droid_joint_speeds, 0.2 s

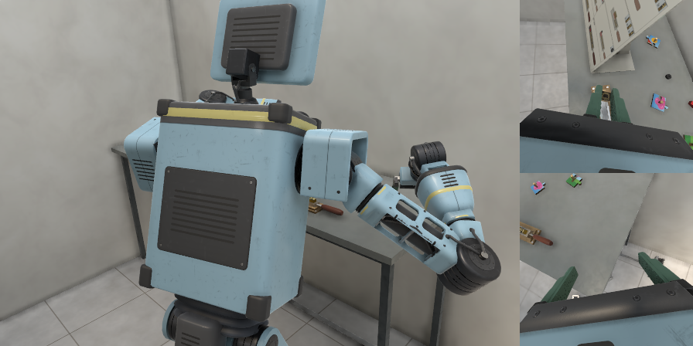R joints 8 56 29 138 -115 86 13, 399 -390 172, 58 16 -80, 27 -96 0, 110. L joints 124 13 -108 91 -111 101 129, 567 125 189, 41 53 -74, 79 -61 0, 16. Torso joints 443. Base. Camera -786 -495 701, 82 44 -36, 45 -89 -6

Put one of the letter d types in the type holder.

[-0.03, -0.02, -0.03, -0.01, -0.04, -0.02, -0.02, 0.00, -0.47, -0.60, -0.09, -0.83, 0.08, 0.10, 0.50, 0.93, 0.011, 0.000, 0.000, 0.00]
